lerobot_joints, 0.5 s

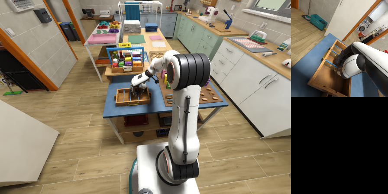R joints 0 25 99 24 77 -135, 585 148 68, -1 6 -100, 1 100 6, 14, tips 21 49 177, 34 84 178, 9 84 177, -14 57 93, -30 55 83. Torso joints 484. Base. Camera 19 148 686, 64 -7 -76, -11 -99 0
{"j1.pos": 0.2, "j2.pos": 25.0, "j3.pos": 99.0, "j4.pos": 24.0, "j5.pos": 76.8, "j6.pos": -134.6, "grip.pos": 10, "thumb_x.pos": 21.1, "thumb_y.pos": 49.1, "thumb_z.pos": 176.6, "index_x.pos": 33.9, "index_y.pos": 84.0, "index_z.pos": 178.0, "middle_x.pos": 9.3, "middle_y.pos": 84.0, "middle_z.pos": 177.5, "ring_x.pos": -14.0, "ring_y.pos": 57.5, "ring_z.pos": 93.3, "little_x.pos": -30.1, "little_y.pos": 54.6, "little_z.pos": 83.2, "t1.pos": 483.8, "forward.pos": 0.0, "left.pos": 0.0, "turn_left.pos": 0.0}

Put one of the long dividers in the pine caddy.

{"j1.pos": 0.9, "j2.pos": 23.6, "j3.pos": 98.4, "j4.pos": 22.2, "j5.pos": 79.2, "j6.pos": -134.4, "grip.pos": 10, "thumb_x.pos": 21.0, "thumb_y.pos": 49.3, "thumb_z.pos": 176.6, "index_x.pos": 34.1, "index_y.pos": 84.8, "index_z.pos": 177.8, "middle_x.pos": 9.3, "middle_y.pos": 84.1, "middle_z.pos": 177.5, "ring_x.pos": -14.0, "ring_y.pos": 56.7, "ring_z.pos": 94.2, "little_x.pos": -30.3, "little_y.pos": 55.5, "little_z.pos": 84.3, "t1.pos": 483.8, "forward.pos": 0.0, "left.pos": 0.0, "turn_left.pos": 0.0}
